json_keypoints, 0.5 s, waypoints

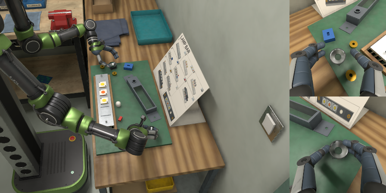R 629 -283 40, 63 47 -62, 68 -72 15, 37, tips 0 -28 144, 12 20 145, -12 32 147. L 497 221 66, 68 -41 -61, -61 -77 -16, 64, tips 0 41 146, 12 -40 147, -12 -40 147. Base. Camera 446 -962 1058, 14 65 -74, 98 -18 3
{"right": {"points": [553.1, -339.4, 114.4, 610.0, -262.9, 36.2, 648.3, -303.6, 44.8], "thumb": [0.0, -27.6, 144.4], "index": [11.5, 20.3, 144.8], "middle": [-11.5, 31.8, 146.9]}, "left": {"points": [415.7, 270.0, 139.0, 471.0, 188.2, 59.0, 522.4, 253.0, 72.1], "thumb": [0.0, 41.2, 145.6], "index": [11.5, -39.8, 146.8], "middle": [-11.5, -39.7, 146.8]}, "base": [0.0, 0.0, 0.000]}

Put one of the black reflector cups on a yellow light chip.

{"right": {"points": [499.1, -279.1, 177.5, 573.3, -220.3, 100.9, 595.8, -254.7, 107.5], "thumb": [0.0, -18.8, 142.4], "index": [11.5, 20.2, 144.9], "middle": [-11.5, 17.8, 144.0]}, "left": {"points": [415.4, 270.8, 139.7, 470.9, 189.2, 59.8, 522.0, 253.6, 72.8], "thumb": [0.0, 40.8, 145.9], "index": [11.5, -39.7, 146.7], "middle": [-11.5, -39.6, 146.7]}, "base": [-0.4, -0.3, 0.000]}
